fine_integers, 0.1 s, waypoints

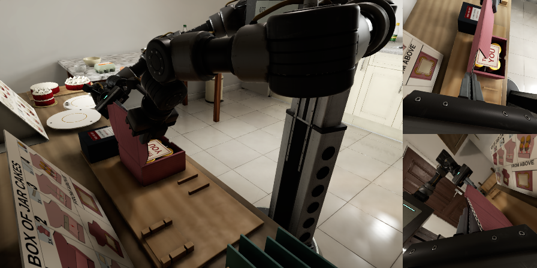R 597 -97 203, -30 95 0, 77 24 -59, 2. L 558 111 200, 18 -54 -82, -95 -30 0, 2. Base. Camera 626 727 528, -31 -83 -46, -94 34 1
59725,-9747,20288,-12940,-9255,-4906,175,55800,11096,20040,21793,-16005,6873,177,0,0,0

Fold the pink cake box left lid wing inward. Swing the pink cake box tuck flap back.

58431,-10134,21921,-14839,-5327,-599,0,55796,11082,20054,21827,-15945,6870,10,-2,-1,10
